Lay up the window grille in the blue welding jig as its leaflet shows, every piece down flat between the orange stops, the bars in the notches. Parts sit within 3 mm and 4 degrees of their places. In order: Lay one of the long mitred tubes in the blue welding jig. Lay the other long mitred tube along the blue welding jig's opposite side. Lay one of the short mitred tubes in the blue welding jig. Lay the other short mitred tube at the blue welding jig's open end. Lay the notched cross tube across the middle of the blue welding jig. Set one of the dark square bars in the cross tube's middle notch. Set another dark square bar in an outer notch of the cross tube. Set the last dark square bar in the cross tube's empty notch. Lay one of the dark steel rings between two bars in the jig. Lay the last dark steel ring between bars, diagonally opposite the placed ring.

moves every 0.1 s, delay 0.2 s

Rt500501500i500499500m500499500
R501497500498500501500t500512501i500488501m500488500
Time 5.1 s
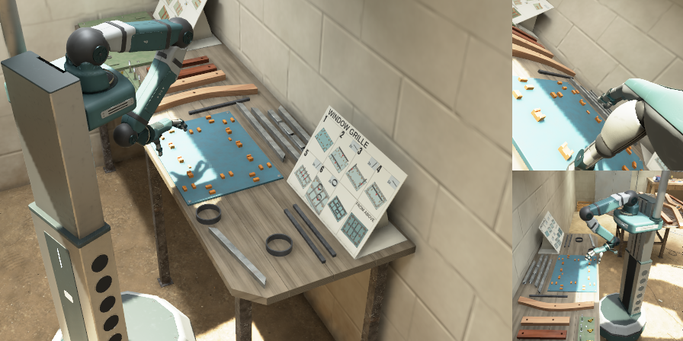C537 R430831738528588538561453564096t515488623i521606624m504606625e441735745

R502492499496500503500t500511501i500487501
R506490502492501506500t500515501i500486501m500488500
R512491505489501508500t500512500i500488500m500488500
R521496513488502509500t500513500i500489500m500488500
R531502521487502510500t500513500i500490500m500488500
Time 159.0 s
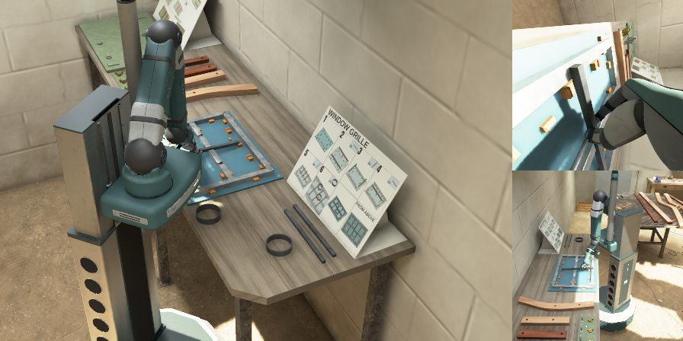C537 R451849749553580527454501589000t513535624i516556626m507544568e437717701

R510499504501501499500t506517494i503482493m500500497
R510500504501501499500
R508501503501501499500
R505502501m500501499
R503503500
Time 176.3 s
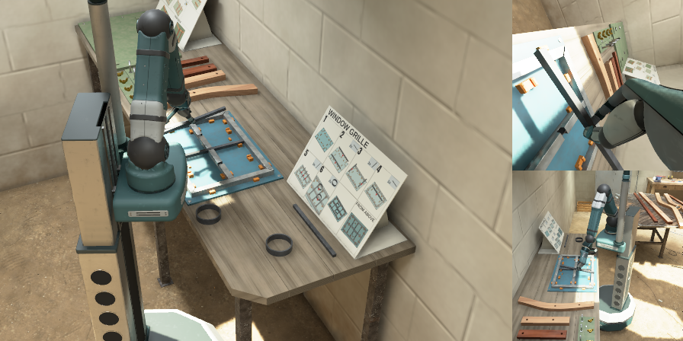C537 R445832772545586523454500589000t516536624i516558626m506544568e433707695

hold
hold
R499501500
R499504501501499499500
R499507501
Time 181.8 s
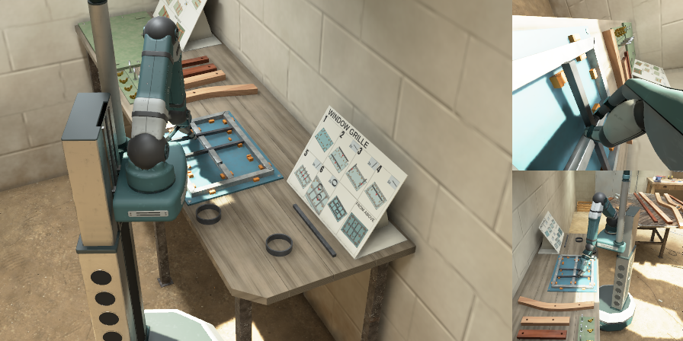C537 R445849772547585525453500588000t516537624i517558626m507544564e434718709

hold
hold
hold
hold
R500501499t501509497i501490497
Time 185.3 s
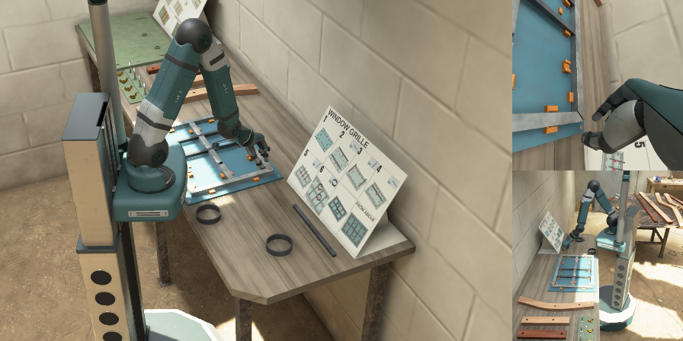C537 R511839715537592485539499592012t515528624i515566625m506544574e462705677

R533498451501517501500
R532499450501517501500
R531499448501518501500
R530499448501517502500
R529499448501517502500
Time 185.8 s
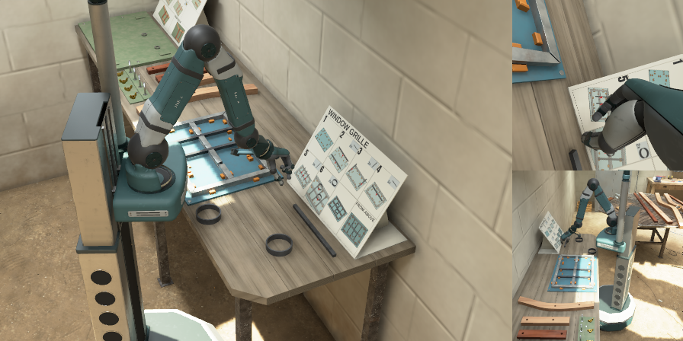C537 R527838691528593477566499575012t515528624i515566625m506544574e468705666

R528499447501516501500
R526499449501515501500
R523499453501514501500
R518499462501511500500
R513499472500507500500
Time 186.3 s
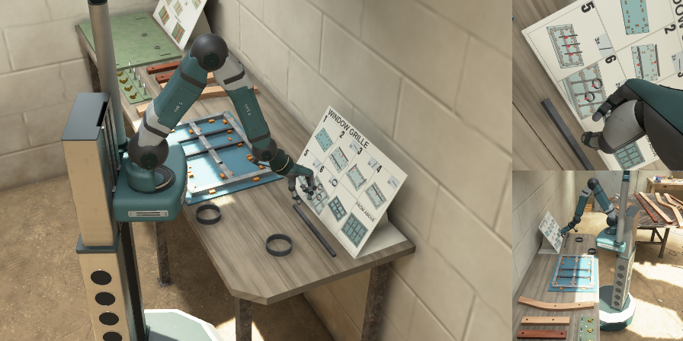C537 R541837666517595473585500552012t515528624i515566625m506544574e473707656

R507499484500504500500
hold
hold
hold
R500511499
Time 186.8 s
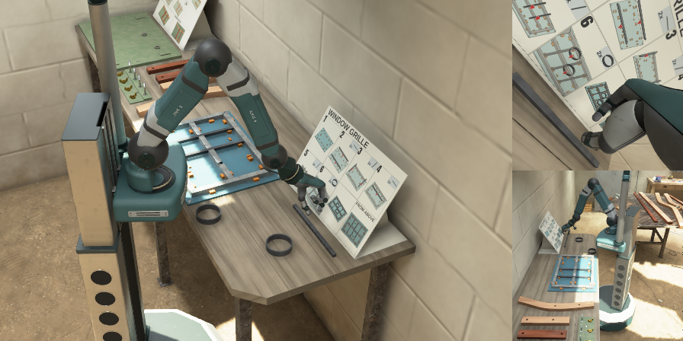C537 R547837654513595473591500542012t515528624i515566625m506544574e475708651

R501522500
R501529500
R500529500
R499524500
R500518500
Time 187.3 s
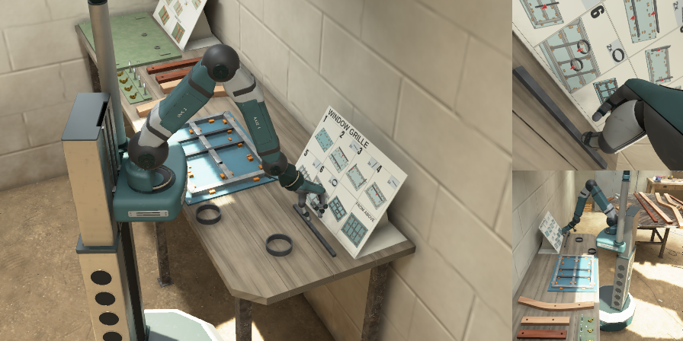C537 R547845654513595472591500542012t515528624i515566625m506544574e481712651

R500513500
R500510500
R500506500
hold
hold
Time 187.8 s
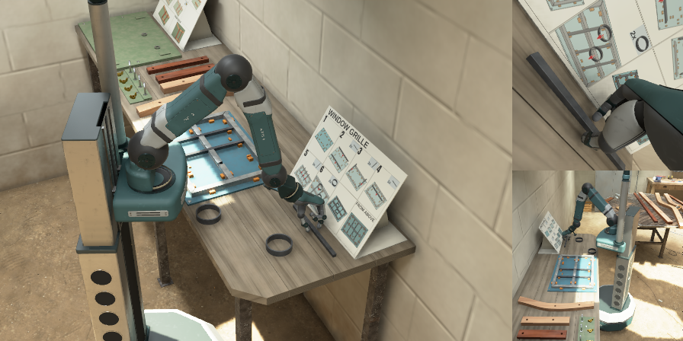C537 R547854654513595472591500542012t515528624i515566625m506544574e488719652

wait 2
Rt500505500i500496500
hold
Ri500496500
Rt500505500i500495500
Rt500505500
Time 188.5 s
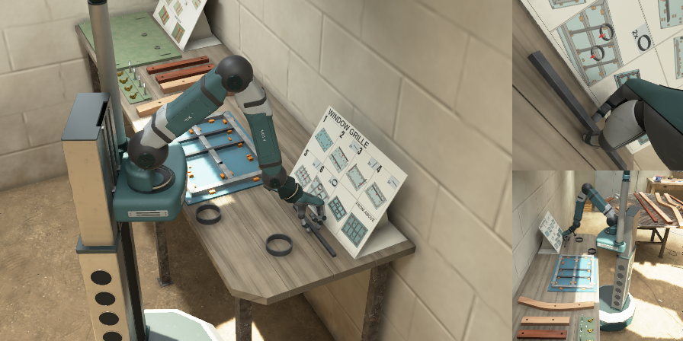C537 R547854654513595472591500542007t515531624i515563625m506544574e489719652

Ri501495500
Rt500505500i500498500
Rt501502499i501497499
Rt501506498i501493498m500500499
Rt502510496i502489496m500500497
hold
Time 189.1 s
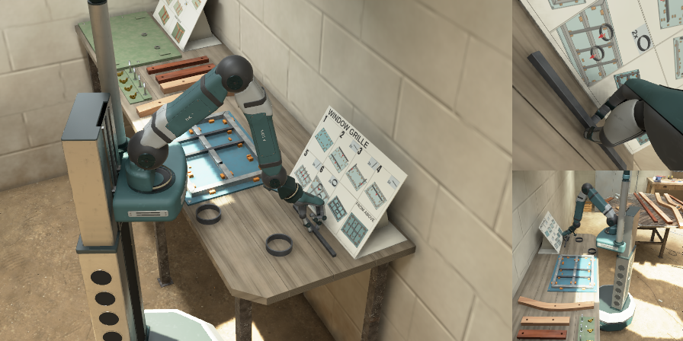C537 R547854654513595472591499542001t515535625i516560626m506544574e489719652

Rt501509497i501491497m500500497
Rt501505499i501495499m500500497
Ri501496499m500500497
Ri501495499m500500497
Ri501495498
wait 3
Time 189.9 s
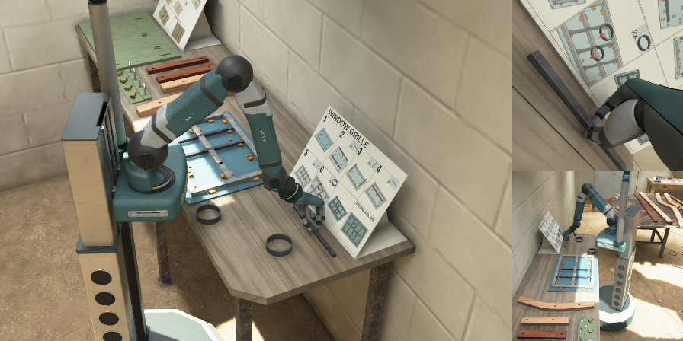C537 R547854654513595472591499542001t515536624i516559625m506544568e489719652

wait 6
R500494500
R500485500
R500476497
R498470492500502500500
R495474477500506500500
R492481461500509500500
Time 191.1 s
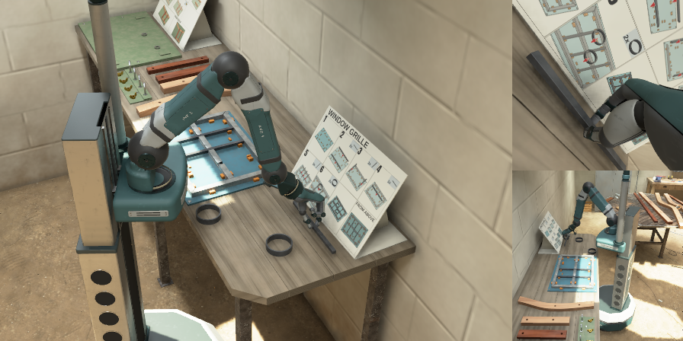C537 R547849653513595472591500541001t516536624i516559625m506544568e485715651

R490489451500512500500
R487493448500513500500
R485495448500513500500
R483495448499513500500
R480495449499513500500
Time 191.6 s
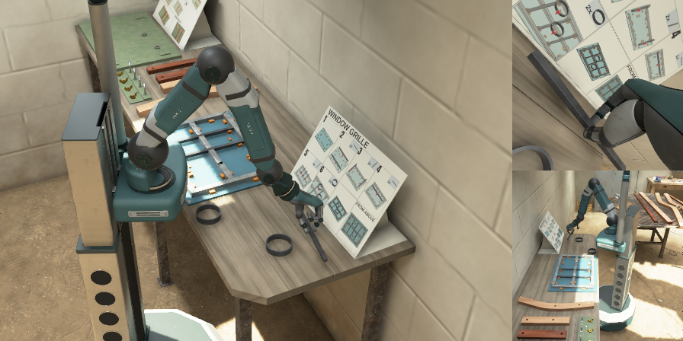C537 R543841634508595471597499526001t516536624i516559625m506544568e476709643

R478495450499513500500
R475495451500513501500
R473495452500513501500
R471495453499513500500
R468495454499514500500
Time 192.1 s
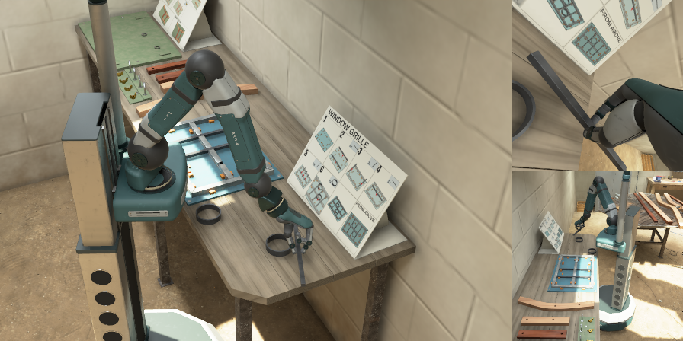C537 R532838609501595470600500502001t516536624i516559625m506544568e470706633

R466495456499514500500
R463495458499514500500
R461495460500514500500
R460495462500514501500
R461495465500513501500
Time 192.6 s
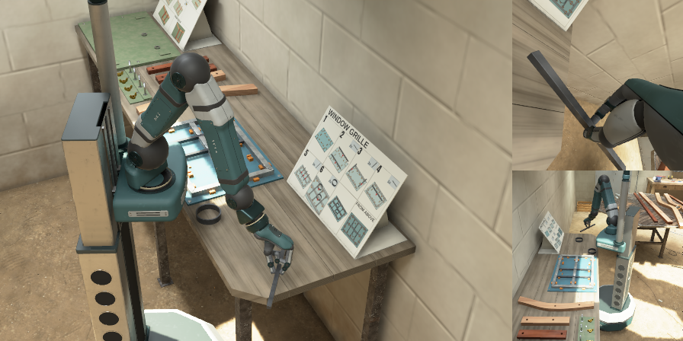C537 R516836587494595470598499478001t516536624i516559625m506544568e462704625

R463495469499512500500
R470496475499510500500
R478497482499507500500
R488499490
R495499495500501501500
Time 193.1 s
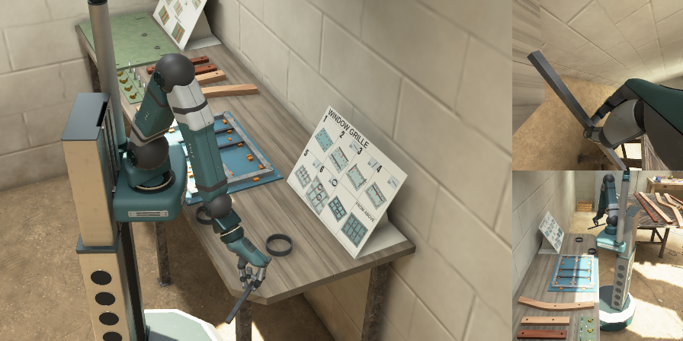C537 R498834571488595473590499457001t516536624i516559625m506544568e453702621

R498499498
hold
hold
B500500504
B500500512
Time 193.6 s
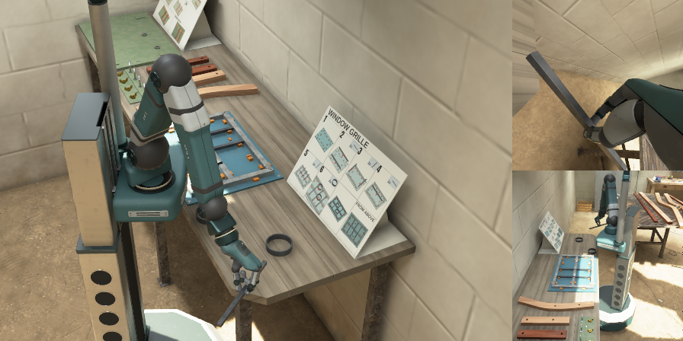C537 R495834569486595473589500454001t516536624i516559625m506544568e452702620

B500500521
R500499501 B500500530
B500500538
B500500545
B500500552
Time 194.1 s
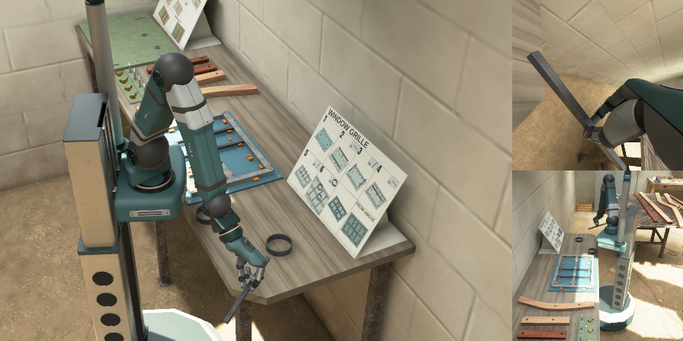C537 R499834573487595472591500459001t516536624i516559625m506544568e453702622

B500500559
R500499501 B500500565
B500500571
B500500575
B500500578
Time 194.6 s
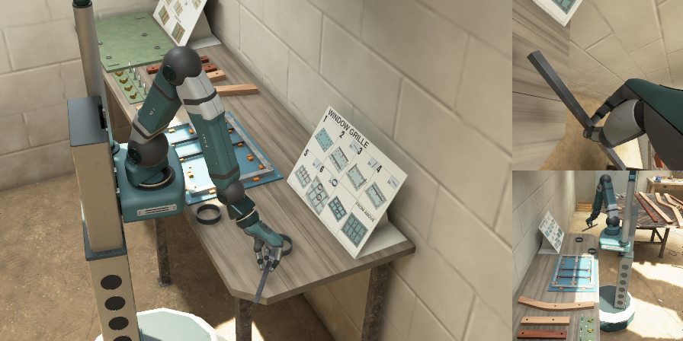C537 R512834592493595470598500478001t516536624i516559625m506544568e458702631

B500500581
R501499501 B500500584
B500500585
B500500586
B500500585
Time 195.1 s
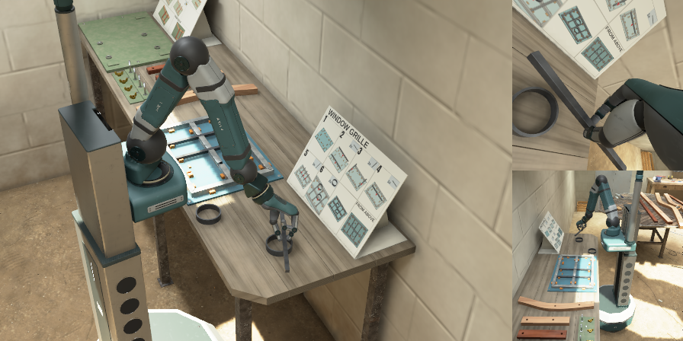C537 R524834623502595470600500507001t516536624i516559625m506544568e461702645

B500500583
B500500580
B500500577
B500500573
B500500567
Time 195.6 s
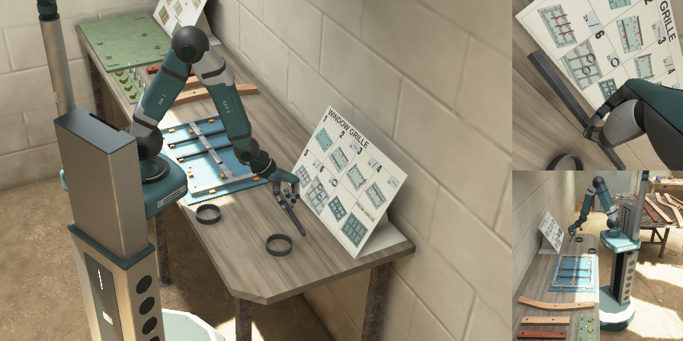C537 R526834659511595472593500537001t516536624i516559625m506544568e460702660

B500500562
R500499500 B500500556
B500500548
R500499499 B500500541
B500500533
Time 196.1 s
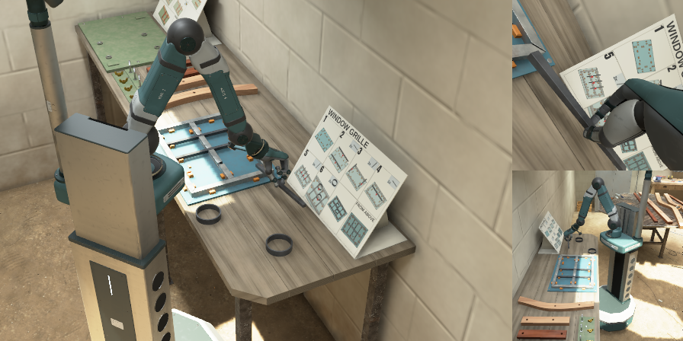C537 R521834686518595475581500558001t516536624i516559625m506544568e456702671

B500500525
B500500516
hold
hold
hold
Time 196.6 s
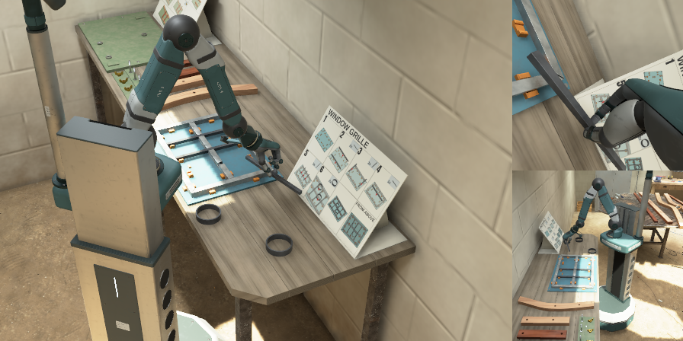C537 R516834698520595477574500567001t516536624i516559625m506544568e453702676

B499500501
B494500507
B487500515
B478500525
B470499534
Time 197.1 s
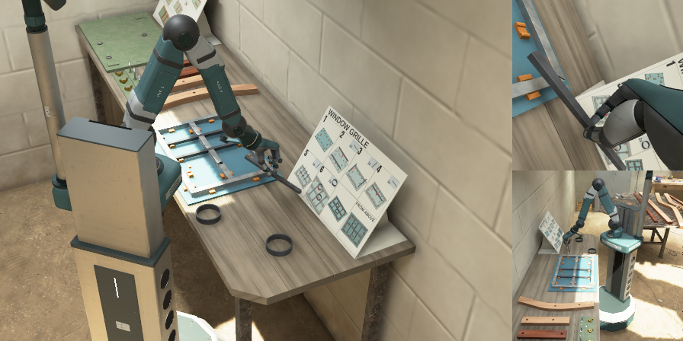C537 R515834698521595477574500568001t516536624i516559625m506544568e452702675

R499499500 B462499543
B456498549
B450497556
B444497563
B439496567
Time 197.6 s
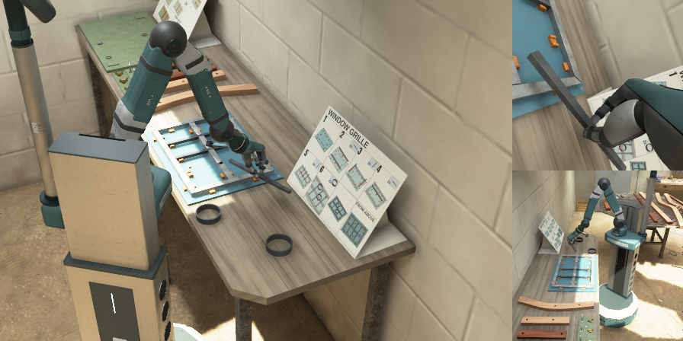C537 R503834695523595480564500577001t516536624i516559625m506544568e444702664

B434496573
R499498500 B432495575
B429495578
B427494581
B427494580
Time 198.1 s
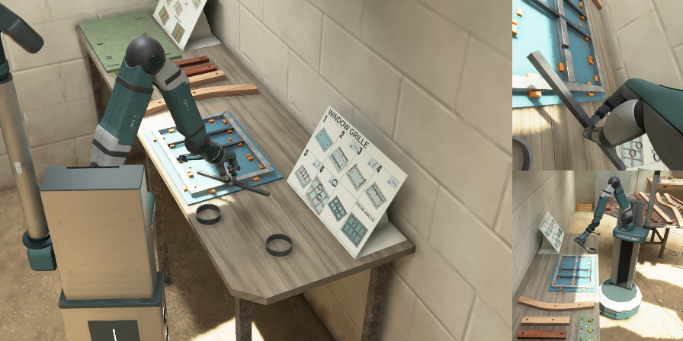C537 R481834685528595487542500591001t516536624i516559625m506544568e432702640

B428495579
R500500501 B428495577
B430495577
B434495574
B438495568
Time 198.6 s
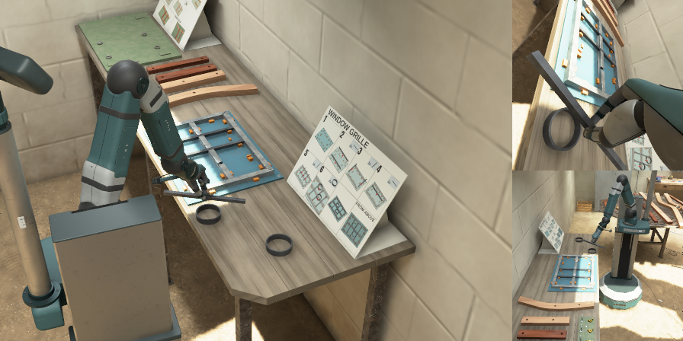C537 R461834666530595496514500599001t516536624i516559625m506544568e427702608

B443496562
B449497555
B455497549
R500500501 B462498542
B469498533
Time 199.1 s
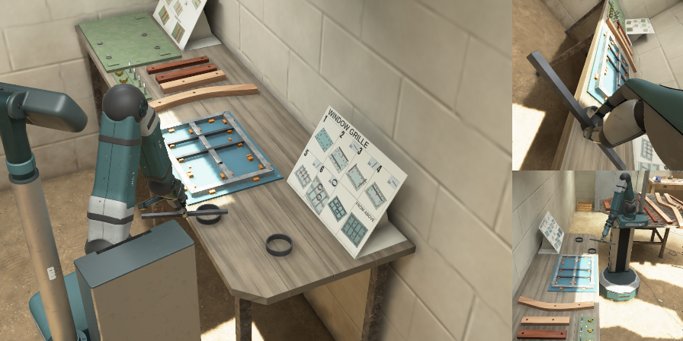C537 R448834645530595504489500599001t516536624i516559625m506544568e430702582

B477498524
B485499516
R500499501 B493499507
hold
hold
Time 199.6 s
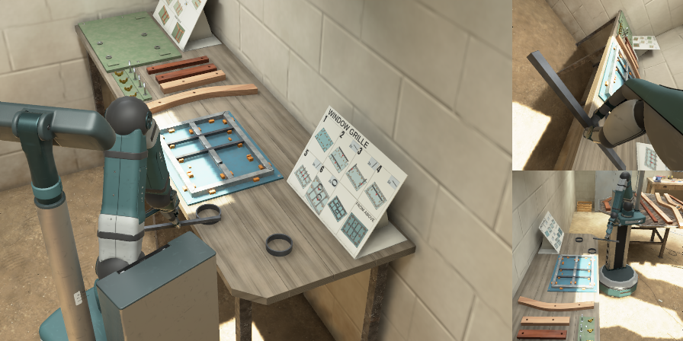C537 R445834635530595507478500597001t516536624i516559625m506544568e434702570

hold
hold
hold
hold
hold
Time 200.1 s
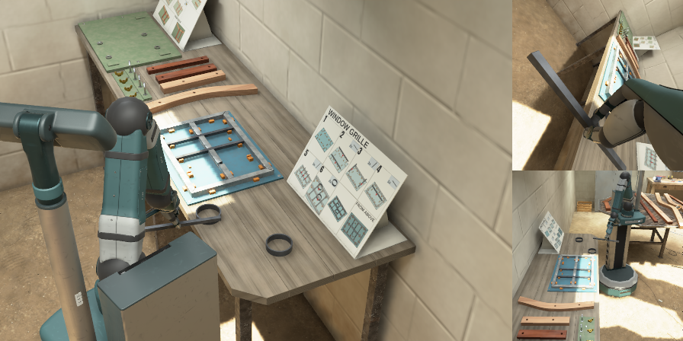C537 R445834635530595507477500597001t516536624i516559625m506544568e434702569

hold
R502498510500499499500 B500500500
R505498522501499498500
R508497535501498498500
R510496543501497497500
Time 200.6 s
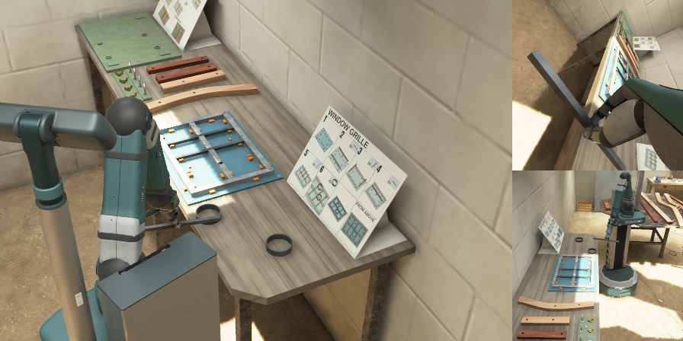C537 R445834637530595507477500597001t516536625i516559625m506544568e434702570

R510496548502497496500
R511496551502497496500
R511496552502497496500
R511495552502497496500t499506498
R511495551502496496500
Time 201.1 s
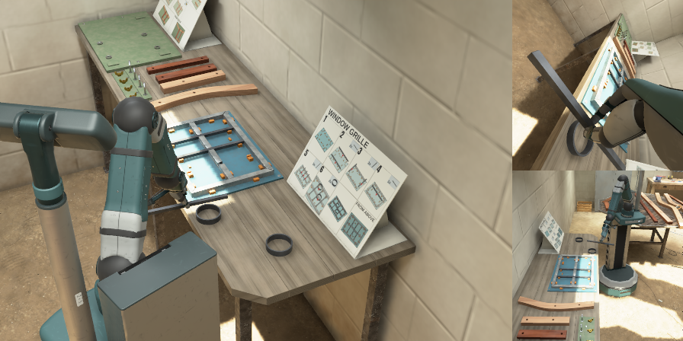C537 R450832660535593511472500596001t516536625i516559625m506544568e436708580

R511495551502497496500t498506498
R511496551503497496500
R511496552503497496500
R511496552502496496500
R511495552502496496500
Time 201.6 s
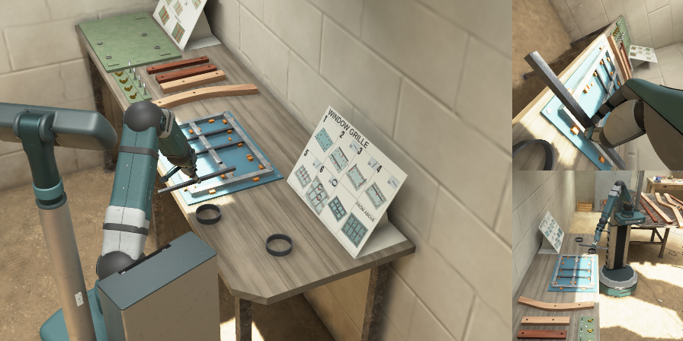C537 R456831687540590515466499594001t515536624i516559625m506544568e438719592

R511496551503497496500
R511497551503497496500
R510500548503497496500
R509502544502497496500
R506507531502498497500
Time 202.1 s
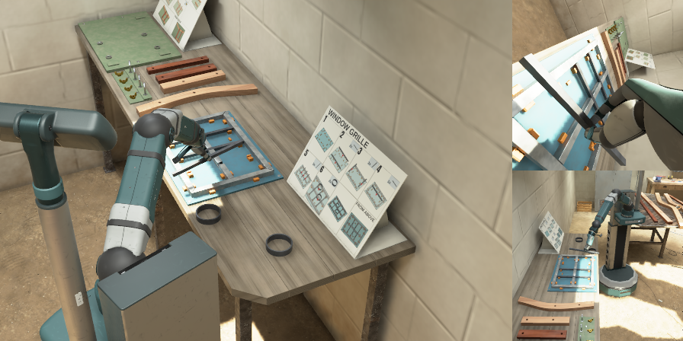C537 R463829715545587520460499592001t514536624i516559625m506544568e440736605

R503510518502498498500
R501506508
hold
hold
hold
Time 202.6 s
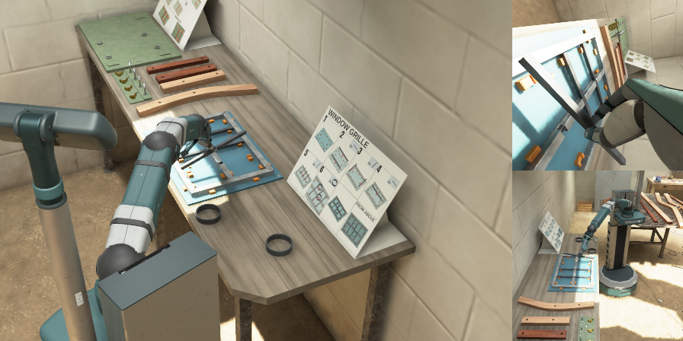C537 R466833729548584523457499590001t514536624i516559625m506544568e442753612

hold
R500502500502503502500
R500505500503505505500
R501506500503506506500
R501504500503505505500
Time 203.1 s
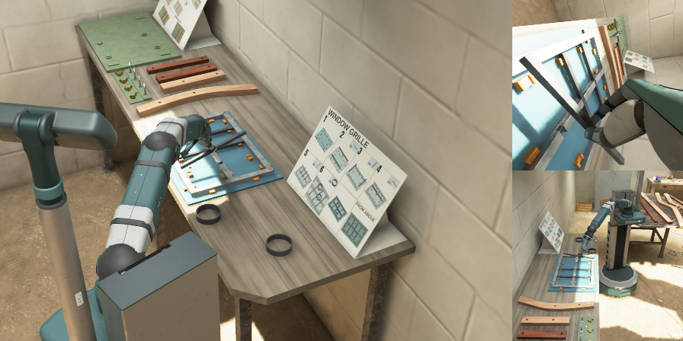C537 R466833730548585524458497591001t514536624i516559625m506544568e442753612

R500502499
hold
hold
hold
R500503500501501501500
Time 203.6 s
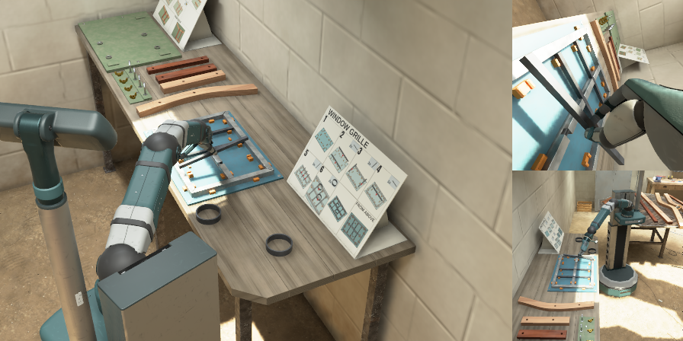C537 R466835730543587524465492593001t514536624i516559625m506544568e442754612

R500507499
R501509499501501501500
R500509500
R500509500
R500509500
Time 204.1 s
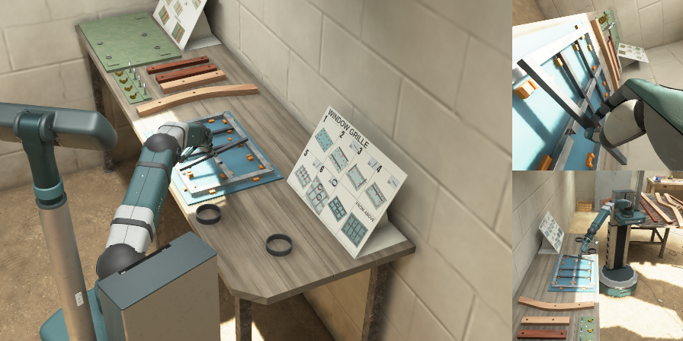C537 R466838730543587525466490594001t514536624i516559625m506544568e442755612

R501509500
R501510500
R502510500500500500500
R502510500
R501510500
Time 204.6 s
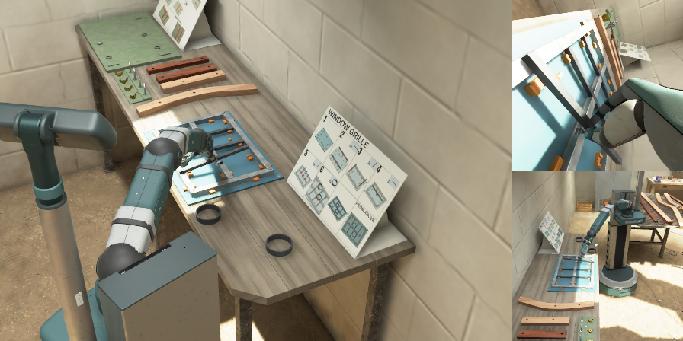C537 R466844730543587525466490594001t514536624i516559625m506544568e443759613

R501508501
hold
R500501500
hold
hold
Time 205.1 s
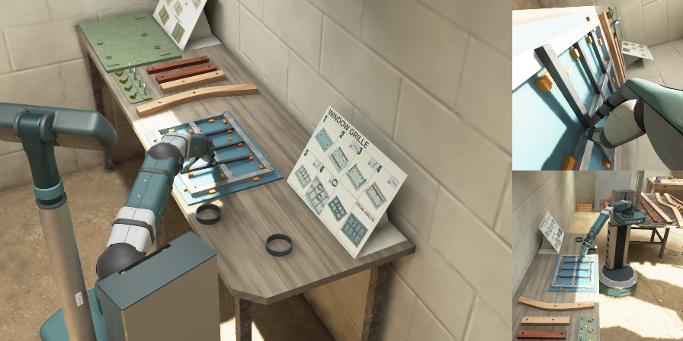C537 R467849730543587524467490594001t514536624i516559625m506544568e443763614

R500501500t501504499i500496499
Rt500501500i500499500
Rt500499500i500501500
Rt500497500i500503500
Rt500496500i500505500
R499500499t500496500i500504500
R494500497500500501500i500502500
R489500495499500502500t501497500m500500501
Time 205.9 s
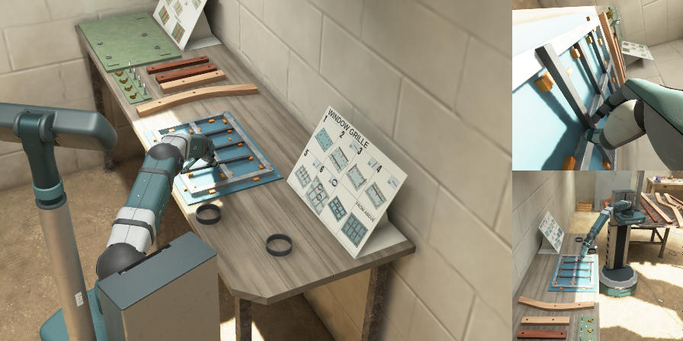C537 R467849730543587524467490594004t513534624i516561625m506544568e443763614

R487500493499500502500i499500500m500500502
R488500493499500502500
R492500496t501500500m500500502
Rt501500500m500500502
Rm500500502
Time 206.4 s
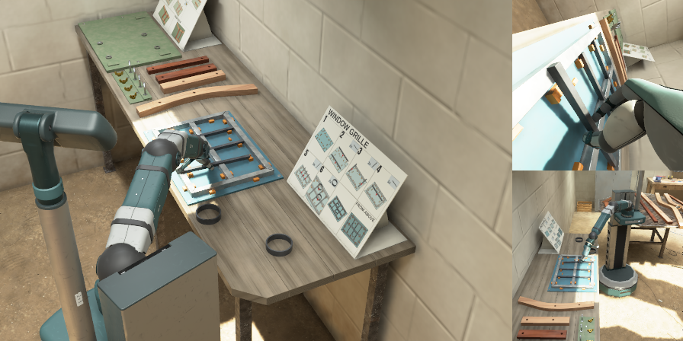C537 R462849728540588524467490594010t514529624i516564625m506544569e441759614

Rm500500502
Rt500505500i500495500m500500504
hold
Rt500505500i500495500
Rt500505500i500497500
Rt500504500i500500499
